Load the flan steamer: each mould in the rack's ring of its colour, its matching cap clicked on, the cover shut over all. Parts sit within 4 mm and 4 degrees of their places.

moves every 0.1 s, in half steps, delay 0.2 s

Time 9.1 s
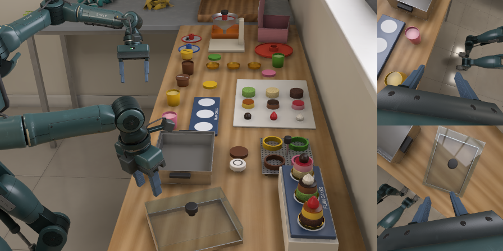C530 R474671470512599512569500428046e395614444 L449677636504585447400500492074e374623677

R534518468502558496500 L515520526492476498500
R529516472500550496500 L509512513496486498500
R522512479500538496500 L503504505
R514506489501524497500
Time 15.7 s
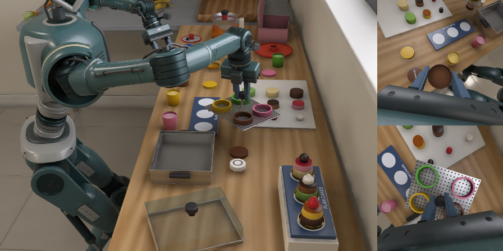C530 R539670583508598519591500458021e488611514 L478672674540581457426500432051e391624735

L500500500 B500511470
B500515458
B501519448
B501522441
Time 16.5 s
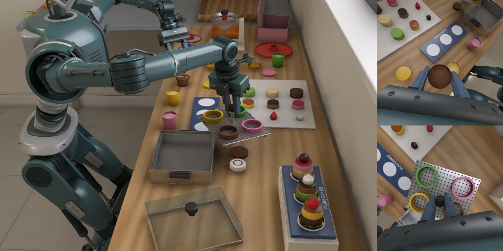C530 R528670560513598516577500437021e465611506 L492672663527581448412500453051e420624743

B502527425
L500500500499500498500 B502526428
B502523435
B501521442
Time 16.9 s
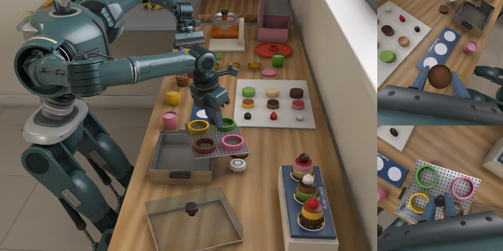C530 R514670542516598513561500421021e440611504 L503672651515581443403500475051e452624745

B501518451
B501514461
B501510472
R500500500 B500505484
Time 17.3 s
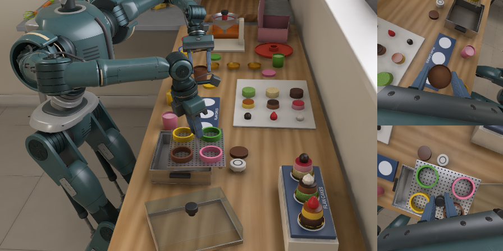C530 R501670531518598510546500411021e420611507 L509672640505581441400501492051e475625742

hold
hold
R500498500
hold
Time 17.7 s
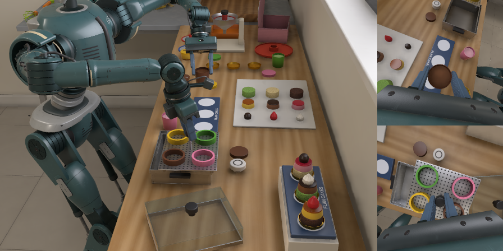C530 R498671529519598509543500410021e415611508 L510672637503581441400501496051e483625740

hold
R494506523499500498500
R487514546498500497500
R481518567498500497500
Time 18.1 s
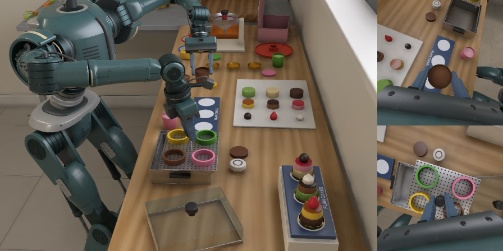C530 R497671531519598509543500410021e415611508 L510672637503581441400501496051e482625740

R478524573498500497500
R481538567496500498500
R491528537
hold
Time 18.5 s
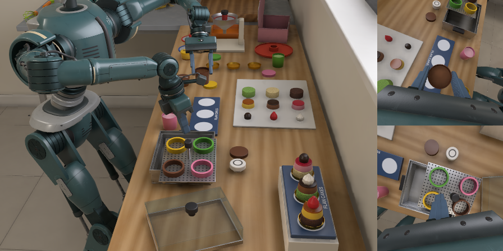C530 R493677545522597506542496410000e416611509 L510672637503581441400501496051e483625740

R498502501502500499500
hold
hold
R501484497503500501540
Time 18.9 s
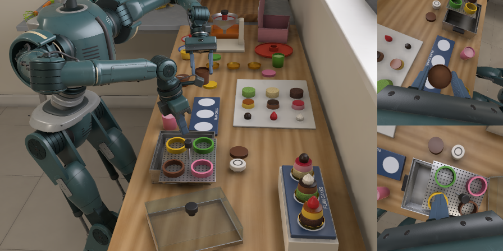C530 R493678547522597506542496409000e416611509 L510672637503581441400501496051e483625740

R502468489506498501540
R505462475508498502540
R509466463511498502537
R511480450511498502500
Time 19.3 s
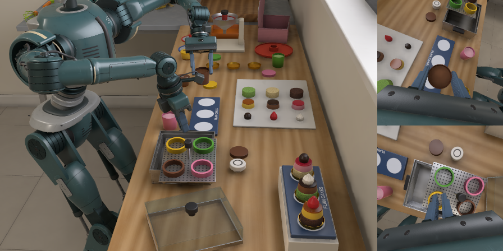C530 R493674545522597509543499410014e415611509 L510672637503581441400501496051e483625740

R512496445511498502500
R510516456
R505532475503498501500
R503538491
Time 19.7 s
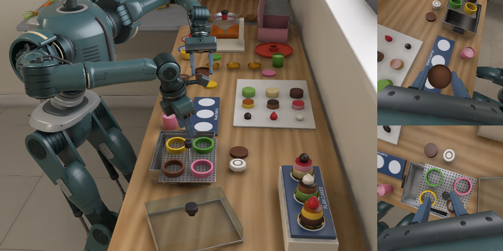C530 R496672534520596518544507411046e413614507 L510672637503581441400501496051e483625740

R503538501
R500534504
R499530503
R498518501
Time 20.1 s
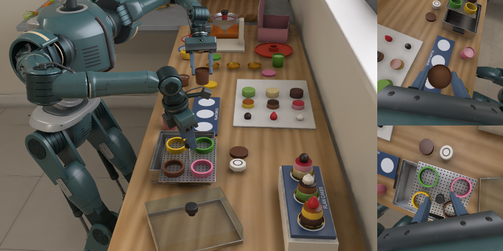C530 R496680533520596518545508411046e413618506 L510672637503581441400501496051e483625740

hold
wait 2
R500498500500500500460
R500498500500500500460
R501500502500500500460
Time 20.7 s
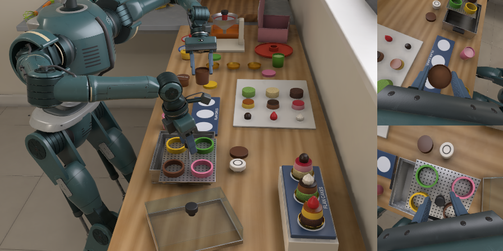C530 R496682533520596518545508411046e413619506 L510672637503581441400501496051e483625740

R500500500500500500463
R500500500
hold
hold
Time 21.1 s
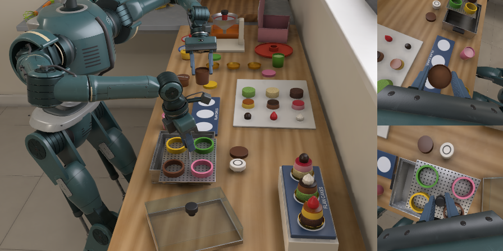C530 R496682533520596518545508411022e413619506 L510672637503581441400501496051e483625740

hold
R500490500
R499472503496502500500
R500460504490504499500e503468508
R498462508486504500500
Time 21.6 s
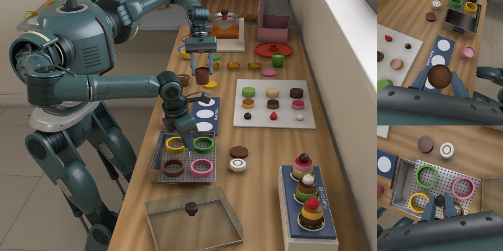C530 R496680533519597517544507411021e413617506 L510672637503581441400501496051e483625740

R500474507488504500500
hold
hold
hold
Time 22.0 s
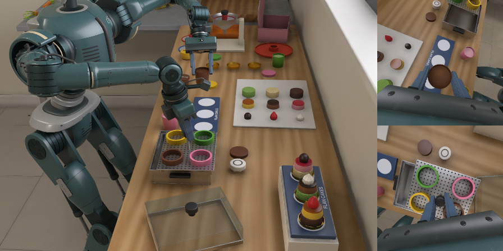C530 R496674534520598509542500409021e414612508 L510672637503581441400501496051e483625740

R498498501
R497500509
R493502526497500499500
R489506543496500498500
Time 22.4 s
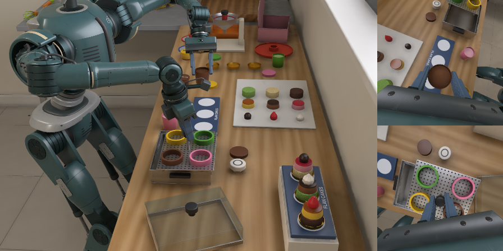C530 R496674535520598509542500409021e414612508 L510672637503581441400501496051e483625740

R485510557497498495500
R485520557497498495500
R489534543
R494538523
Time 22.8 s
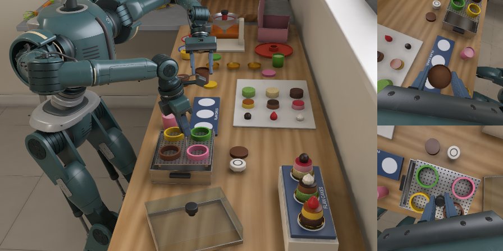C530 R493677545522597506542496410021e415611508 L510672637503581441400501496051e483625740

R497534509500500500500
R496522505
R494510506
R496506505501500502500
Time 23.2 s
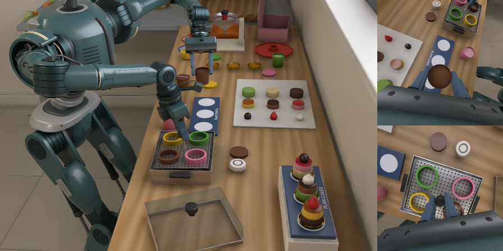C530 R492685549523597505542495409021e417614509 L510672637503581441400501496051e483625740

R502512499506500506500
R504518495506500506500
R502522496
R502522499
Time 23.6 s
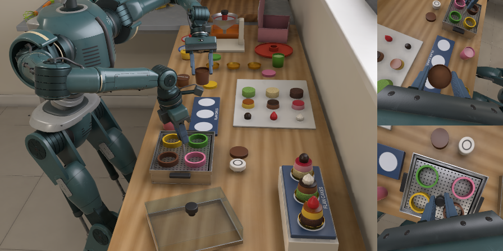C530 R492688550520598509542499409021e418616509 L510672637503581441400501496051e483625740

R500520500e507502503
R500516500
hold
hold
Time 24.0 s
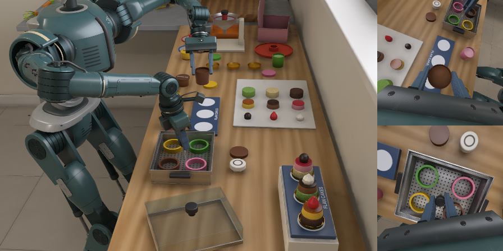C530 R492692549520598509542500409021e419617509 L510672637503581441400501496051e483624740

hold
R500498500500500500500
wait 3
R500500500500500500529
hold
hold
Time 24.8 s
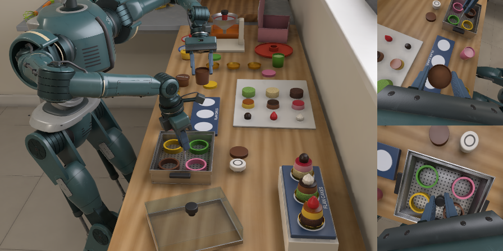C530 R493692549520598509542500409024e419617509 L510672637503581441400501496051e483625740

hold
hold
hold
R500494500 L502498492500502500500
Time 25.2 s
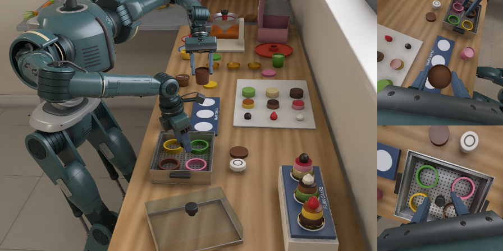C530 R493692549520598509542500409050e419617509 L510672637503581441400501496051e483625740

R500478500500498500500 L508498469500506500500
R498456501501496497500 L515496443500510500500
R498436504502494496500 L523494421500516500500
R493424512504494495500 L526492407500518500500
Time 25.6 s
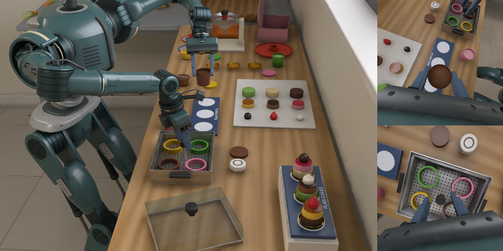C530 R492687550521597509544499410050e418615509 L512672631500581441400500500051e489622734

R488426529504494495500 L527492402500518500500
R478442547504494495500 L525492403499518498500e551484403
R470464564504492495500 L521490400499520498500e543486401
R466488572504492495500e500480507 L513490401499518498500e536494401
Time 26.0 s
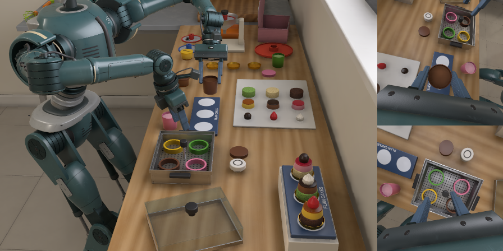C530 R490672556524596513548500412050e414610508 L517670609492581442401500514051e502617713

R463504576504492495500 L502492399500518500500e528498399
R463516576504494495500 L488492403498518501500
R462522577504494495500 L471490404498518501500
R462524577504492495500 L458490408499518498500
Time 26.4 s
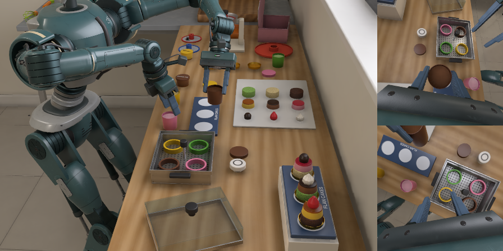C530 R482672572527595517553500415050e416607510 L518668587483581444404500529051e508617691

R463522576504492495500 L445492414499520498500
R463522576504492495500 L439492420500520500500
R462522577506492494500 L436492422500518500500
R462522574506492494500 L432496425500518500500e484498420
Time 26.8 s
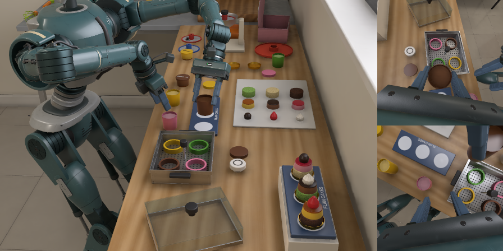C530 R474677589530593520557499418050e423607514 L506666568475581447410500543051e509617671

R462522574505492497500 L431504426500518500500e480502420
R466522569505494497500 L439516435499518498500e478510426
R474516555502496496500 L458530453497514499500
R482510538502496499500e529500527 L477530475498508501500
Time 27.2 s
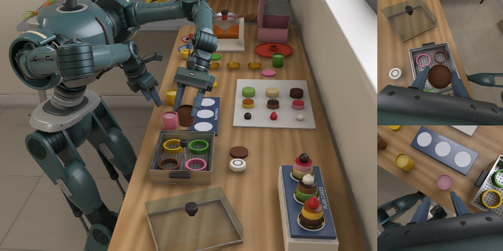C530 R467681603532592525561500421050e431607519 L493667553469581451416500554051e506618657

R491504520502498499500 L492518491500504500500
L499504498500502500500
L500500500
hold
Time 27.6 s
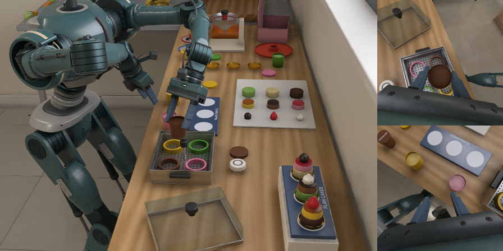C530 R464683610533591526563500422050e437608525 L489672548466581452419501559051e503621649

L496502493
L487506475
L476516456
L469526441
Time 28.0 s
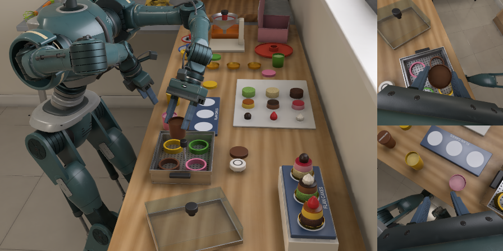C530 R464683610533591526563500422050e437608525 L487673546466581452419500559051e502622647

L470538443
L480558465
L492564488
L499552498
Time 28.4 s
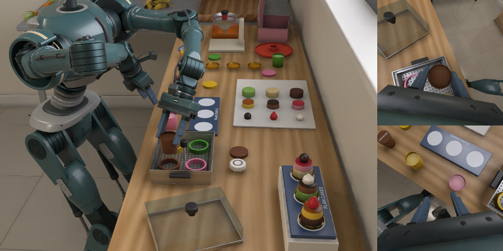C530 R463683610533591527563500422050e437608525 L482682535466581453419500559051e496628636

L500538500
L500530500
L500524500
hold
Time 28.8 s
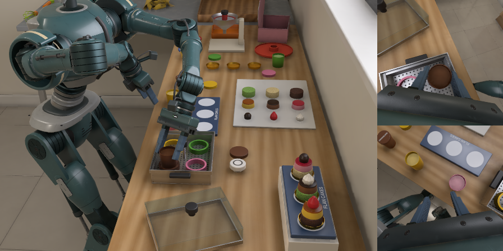C530 R464683610533591527563500422050e437608525 L482691535466581452419500559051e495634635

hold
R500502500500500500524 L501502502500500500514
hold
R500500500 L500500500
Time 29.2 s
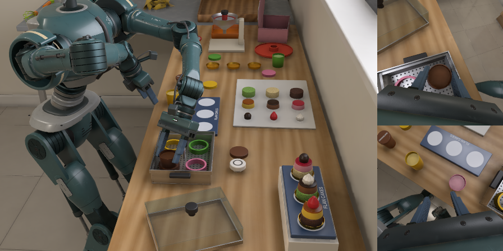C530 R464683610533591527563500422054e437608525 L482693535466581452419500559055e495635635

hold
hold
hold
L500498500
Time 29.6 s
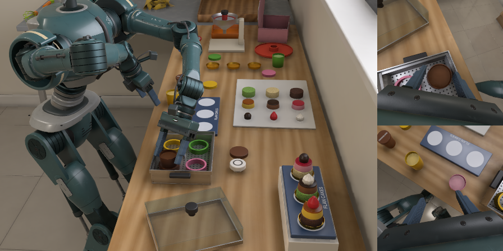C530 R464683610533591526563500422074e437608525 L482693535466581452419500559065e495635635

R507500515 L500478500
R514500534 L501454502
R524500556 L506432517
R534500571e551498567 L511422538
R537500579e550498577 L518440565
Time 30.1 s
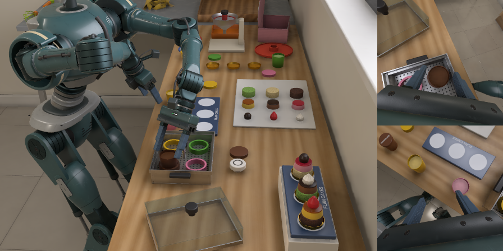C530 R467683617533591526563500422074e443608532 L482684536466581452419500559065e497630637

R536500582e544504576 L524472585
R536500582e537508576 L527498597e542480594
R537500579e532510572 L527512601
R531500566e524508563 L526518600
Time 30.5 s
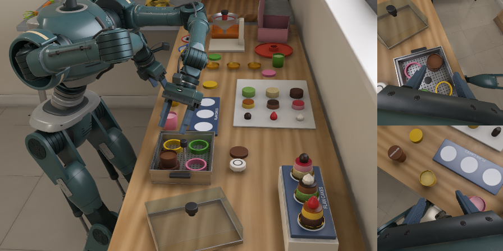C530 R475683634533591526563500422074e453609549 L487676554466581452419501558065e505622654

R524500551 L525522598
R513498527 L525522598
R504498509 L526522600
L527520597
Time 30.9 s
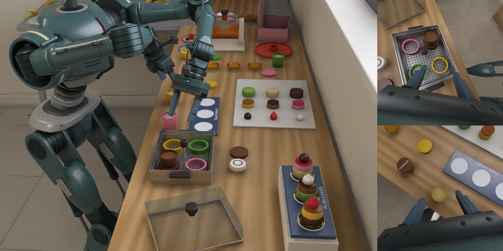C530 R480683645533591526563500422074e457610559 L492679573466581452419501558065e509622670

L527520597
L523518583
L518514565e489504557
L509508537
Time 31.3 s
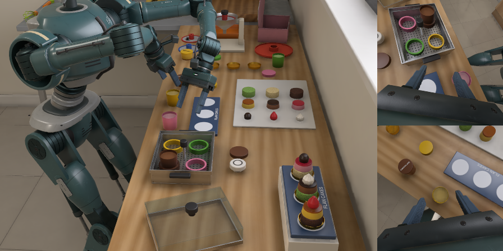C530 R480683646533591526563500422074e457610560 L498684596466581452419501559065e509626696

L503502512
hold
hold
L500500500
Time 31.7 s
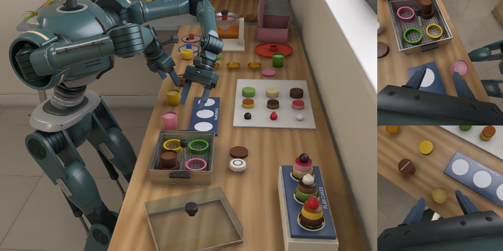C530 R480683646533591526563500422074e457610560 L499685601466581452419500559065e508626700

R500502500
R502514503
R503532505
R505548508
R507558510
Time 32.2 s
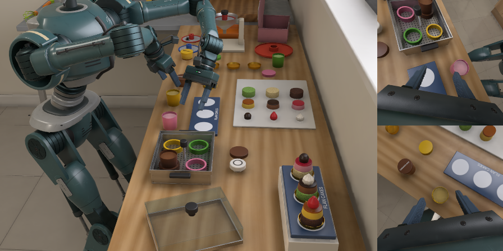C530 R480684646533591526563500422074e458611561 L499685601466581452419500559065e508626700

R507552510
R506540506
R504524502
R501510502
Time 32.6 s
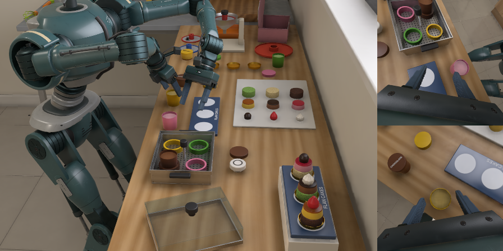C530 R482695648533591526563500422074e460618564 L499685601466581452419500559065e508626700

hold
hold
R500498500500500500473 L500500500500500500509
hold
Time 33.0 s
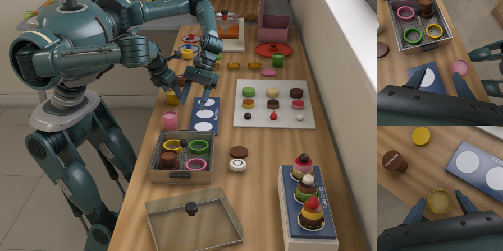C530 R482698648533591526563500422074e460620565 L499685601466581452419500559065e508626700

hold
hold
hold
hold
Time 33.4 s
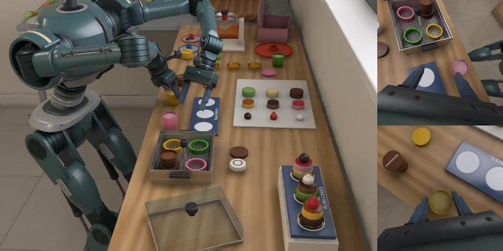C530 R482698648533591526563500422052e460620565 L499685601466581452419500559074e508626700

R500500500500500500494 L501500502
R500484500 L514500517500492500500
R499464498 L529500538500482500500
R499440491500504500500e490458488 L550498563500470500500
R498420478500510500500 L567498585500460500500
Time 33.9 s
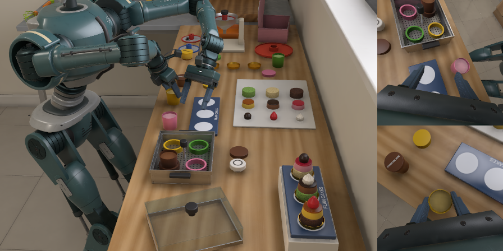C530 R482694648533591526563500422051e460618564 L502685605469581450415500553074e506626705

R495422451500514500500 L577496598500454500500
R492440424500514500500 L576496599500454500500
R490462407500516500500 L577498598502454499500e446500578
R489478398500518500500 L579498601502454499500e445500569
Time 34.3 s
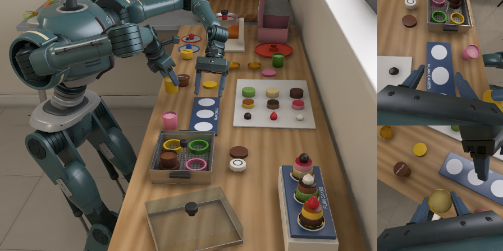C530 R481680640535591524557500418051e456610558 L516685623484581443404500527074e499626720

R488488396500518500500 L581498603501454502500e449506557
R489494395498516501500 L579498601501454502500e454510546
R488496393498516501500 L579498604502452499500e455508541
R487496394500516500500 L578496602502454499500
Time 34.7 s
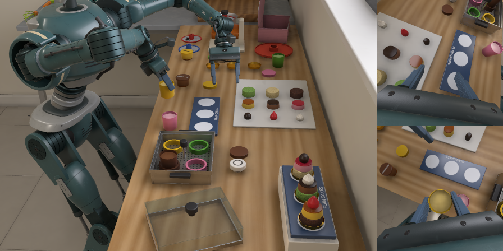C530 R478675615538590519544500410051e444605534 L536684649507581442401500487074e485628738

R488496393500518500500e422502424 L579498604500454500500
R490496392498518501500e417504430 L579498604500452500500
R488496393498516501500e411506436 L578498607502452499500
R487496394500516500500 L577498605502454499500
